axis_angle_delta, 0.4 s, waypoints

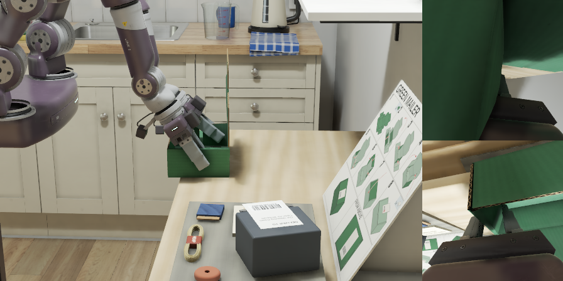R 491 -108 842, 55 1 -84, -2 100 0, 42. L 516 117 834, 78 -4 -62, 5 100 0, 7. Base. Camera 624 -1667 1380, -7 95 -30, 100 7 -1

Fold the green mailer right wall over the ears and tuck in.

right position: 0.1 -0.4 -1.5; rotation: -0.12 0.99 -0.03 1.7; gripper: 4.2
left position: -0.1 0.0 -0.9; rotation: -0.41 -0.91 0.01 0.4; gripper: 0.7
base: 0.0 0.0 0.0
